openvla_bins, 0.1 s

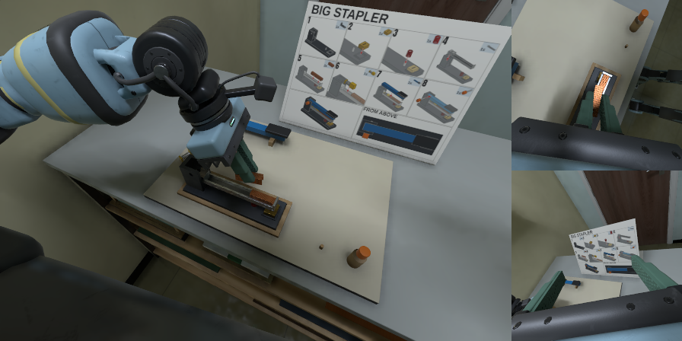R 366 -124 146, -11 -48 87, 97 15 21, 110. L -12 2 393, 40 65 65, -24 76 -61, 12. Base. Head 16 51. Camera 1230, 0 -62 -78

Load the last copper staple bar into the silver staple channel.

128 128 128 128 128 128 255 122 131 133 129 134 136 17 128 128 128 128 128
